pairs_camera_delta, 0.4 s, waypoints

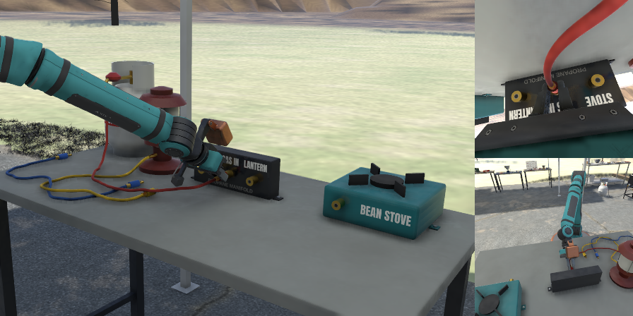R -48 49 1544, 44 45 77, -81 -18 56, 16. Base. Camera 521, 3 -96 -27

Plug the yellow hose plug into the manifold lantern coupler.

position x=-4 y=-17 z=-11 rotation rx=-0.1 ry=+0.0 rz=+0.0 grip=+28 | base forward=-1 left=+0 turn_left=+0.0
